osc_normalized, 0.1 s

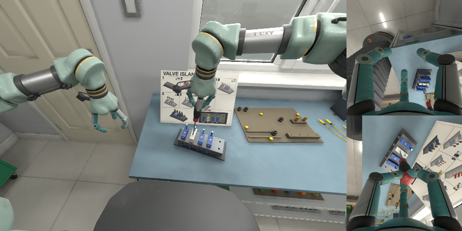R 505 -57 1040, 14 -1 -99, 98 -13 13, 12, tips 0 -10 142, 13 7 144, -15 7 144. L 439 275 980, 1 0 -100, 95 32 0, 63, tips 0 39 147, 34 -20 147, -34 -20 146. Base. Head 5 46. Camera 106 8 1392, 69 6 -72, 8 -100 0

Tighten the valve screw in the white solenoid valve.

[0.002, -0.001, -0.008, -0.002, -0.003, -0.076, 1.00, 0.000, 0.000, 0.000, 0.000, 0.000, 0.000, 0.000, 0.000, 0.000, 0.000, 0.000, 0.000, 0.000, 0.000, 0.000, 0.12, 0.000, 0.000, 0.000, 0.000, 0.000, 0.000, 0.000, 0.000, 0.000, 0.000, 0.000, 0.000, 0.000, 0.000]
